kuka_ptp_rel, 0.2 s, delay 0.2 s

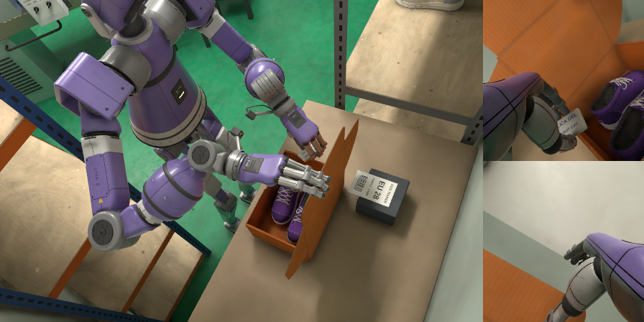R joints 55 54 -46 126 -3 -58 70, 544 -173 386, 78 10 -61, 61 0 79, 96, tips 16 -12 123, 21 106 124, 4 106 125, -12 107 122. L joints 30 13 -36 118 7 -82 19, 448 8 163, 21 -2 -98, -90 39 -20, 32, tips 15 -21 124, 21 -67 125, 4 -68 125, -13 -65 121. Torso joints 536. Base. Camera 710 -433 1063, -41 32 -85, 85 47 -23

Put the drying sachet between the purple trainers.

R: PTP_REL {A1 -1.64, A2 -0.04, A3 -0.15, A4 -0.28, A5 -2.11, A6 0.86, A7 1.10}
L: PTP_REL {A1 4.09, A2 -2.40, A3 -4.69, A4 -5.97, A5 2.28, A6 1.16, A7 0.21}
L: GRIP(17.4)
